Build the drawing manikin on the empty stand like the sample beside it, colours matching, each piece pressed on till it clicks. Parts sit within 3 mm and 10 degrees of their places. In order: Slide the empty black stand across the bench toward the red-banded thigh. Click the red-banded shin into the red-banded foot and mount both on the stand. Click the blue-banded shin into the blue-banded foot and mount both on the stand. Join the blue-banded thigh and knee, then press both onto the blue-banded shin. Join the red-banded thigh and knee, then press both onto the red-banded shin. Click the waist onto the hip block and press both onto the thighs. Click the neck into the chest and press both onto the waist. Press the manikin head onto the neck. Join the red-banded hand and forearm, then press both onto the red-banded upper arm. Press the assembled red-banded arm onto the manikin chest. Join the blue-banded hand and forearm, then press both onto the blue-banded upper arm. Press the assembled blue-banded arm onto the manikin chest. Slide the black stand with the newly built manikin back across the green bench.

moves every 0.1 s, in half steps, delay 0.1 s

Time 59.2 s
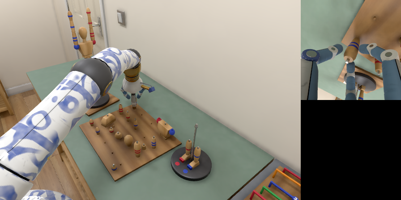C534 R479640457497594534418517445036t500474647i522513647m478512646e465561358

hold
Rt500503500i498499500m502499501
Rt500505500i496497500m504498501
Rt500505500m504498500
Rt500505500i496497500m505497500
Rt500505500i496498500m505497500
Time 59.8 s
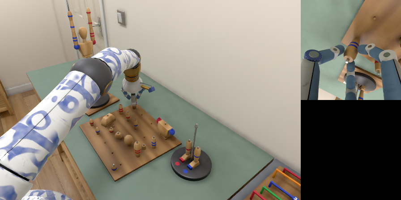C534 R479640457497594534418517445028t500478647i520511647m481511647e465560358

Rt500501500i499500500m501499500
Rt500508496i490494495m510494494
Rt500516491i480489488m520489487
R500498500t500520489i476486484m524486484
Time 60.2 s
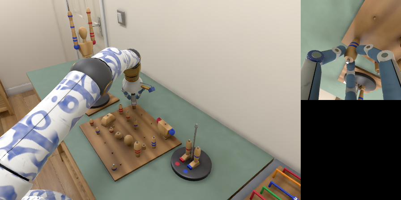C534 R479640457497594534418517445023t500481647i517510647m483509647e465560358

R500486500500502500500i475486484m524486484
R500476500500506500500
R500476496500518500500
R501484489500528500500m523485484
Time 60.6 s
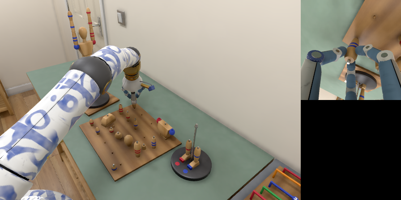C534 R479637457497594534417517446020t500483646i516509645m485509646e465559358

R503486486500534500500
R503488481500536500500
R503488477498536499500
R501488476498536499500e470462494
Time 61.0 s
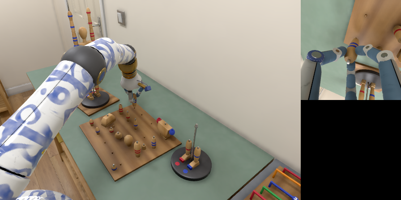C534 R480634454505594534407517467020t500483646i516509645m485509645e462551356

R501488476500538500500
R501490476500538500500
R503490477498538499500
R501490476498538499500
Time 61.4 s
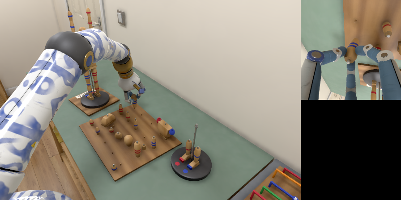C534 R480632449513594531402517493020t500483646i516509645m485509645e457544355

R498490477500538500500
R499490479500536500500
R499492479498536499500
R498490481498538499500
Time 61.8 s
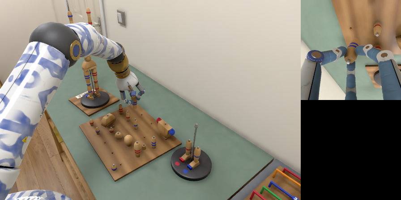C534 R480631444521594526403516519020t500483646i516509645m485509645e451540355

R498490481498538499500
R499492479500538500500
R498494481500538500500
R495494482500536500500
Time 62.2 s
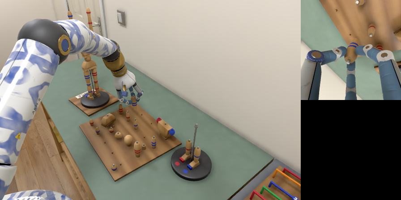C534 R480629440527594519412517545020t500483646i516509645m485509645e446538355

R497492483498536499500
R497492483498538499500
R497494483500538500500
R495496484500538500500
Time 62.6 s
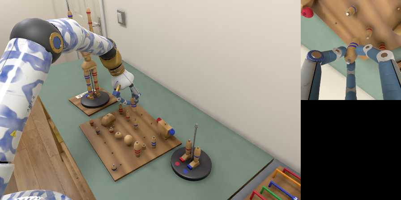C534 R480628436531594511427517567020t500483646i516509645m485509645e442538356

R495496482500538500500t500519490i475488484m523485484
R496496485498538499500
R496494485498538499500
R496496485500538500500
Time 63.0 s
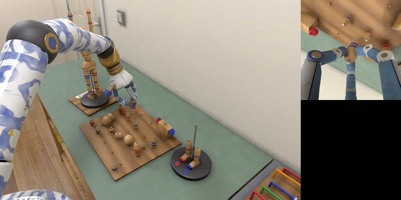C534 R479627432533594502448517584020t500483646i516509645m485509645e439540358

R495496484500538500500
R495496482500538500500
R495496484500538500500
R495496482500538500500
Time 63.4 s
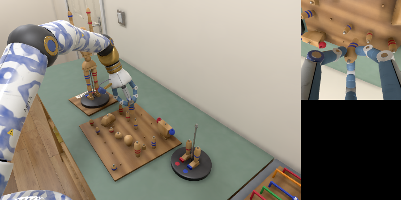C534 R478626429532594492473517595020t500483646i516509645m485509645e438542359

R497498483500538500500
R495498482500538500500
R495498484500538500500
R495498484500538500500
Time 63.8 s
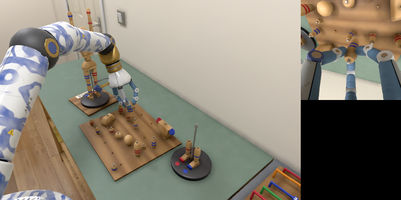C534 R477626425529594484501517599020t500483646i516509645m485509645e437544360

R497500483500538500500
R497500483500538500500
R495500482500538500500
R495498482500536500500
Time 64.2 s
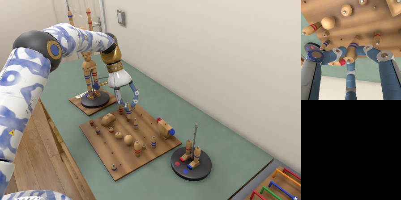C534 R476625421523594477528517595020t500483646i516509645m485509645e438546361

R496498480500536500500
R496500480499538502500
R495500482499538502500
R497500483500538500500
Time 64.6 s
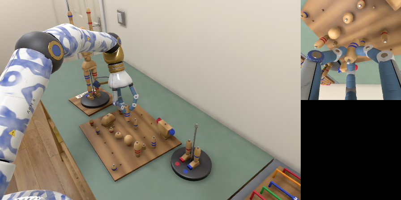C534 R475625417516594471552517584020t500483646i516509645m485509645e439546361

R496500480500538500500e498498499
R496500480500538500500
R496500480500538500500
R498500481500538500500i475487484m522484485
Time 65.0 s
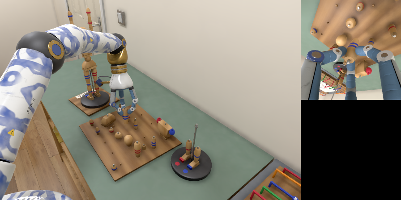C534 R474626413507594468573517566020t500483646i516509645m485509645e440546361

R497500479500538500500
R496500480500538500500
R496500480500538500500
R499500479500538500500
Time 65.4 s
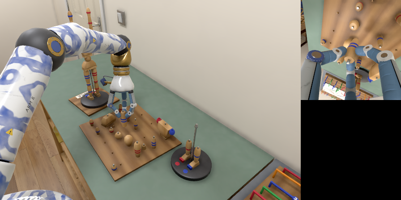C534 R473626409498594467588517544020t500483646i516509645m484508646e441544359

R499502479500538500500
R497500479500538500500
R497500479502538501500
R497500479500538500500
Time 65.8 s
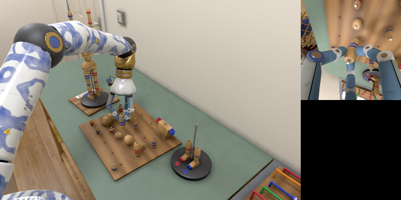C534 R472626405489594469597517518020t500483646i516509645m484508646e442540357

R499500479500538500500
R498500481500536500500
R499500488500522500500
R500500496500508500500
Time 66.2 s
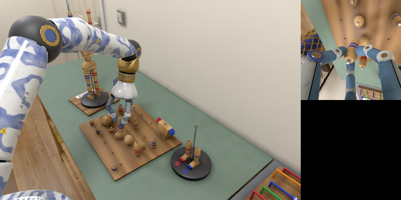C534 R471626401481595473598517491020t500483646i516509645m484508646e442536355

hold
hold
R498500490500514500500
R497500483501530498500i476487484m523485485
